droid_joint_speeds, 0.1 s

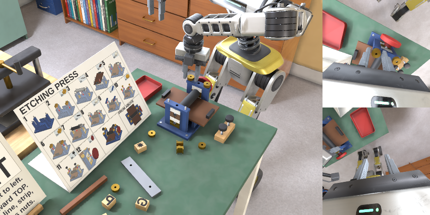R joints 131 49 -102 118 -57 95 -112, 335 -176 1122, 0 1 -100, -1 -100 -1, 48. L joints 116 21 -114 113 -71 68 109, 358 44 971, 0 0 -100, -44 90 0, 32. Torso joints 407. Base. Camera 1111 743 1761, -48 -55 -68, -75 66 0

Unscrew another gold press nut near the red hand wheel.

[0.00, 0.00, 0.00, 0.00, 0.00, 0.00, 0.00, 0.56, -0.14, 0.08, 0.15, 0.04, -0.15, 0.11, -2.20, 0.71, 0.000, 0.000, 0.000, 0.00]
